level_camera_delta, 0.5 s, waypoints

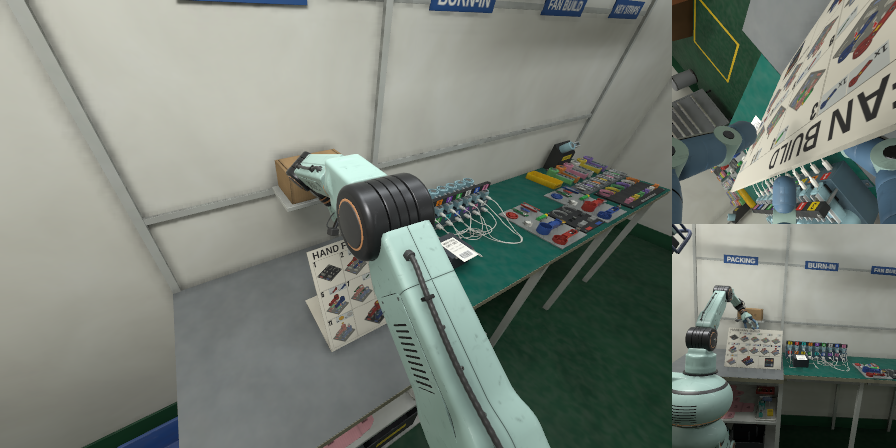R 98 460 583, 69 73 -5, -42 45 79, 43, tips 0 -30 146, 24 15 147, -26 15 146. Base. Camera 731, 0 59 81, 100 0 0

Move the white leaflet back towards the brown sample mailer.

R486441482500500500501t500500500i502499499m499500499 B500500500
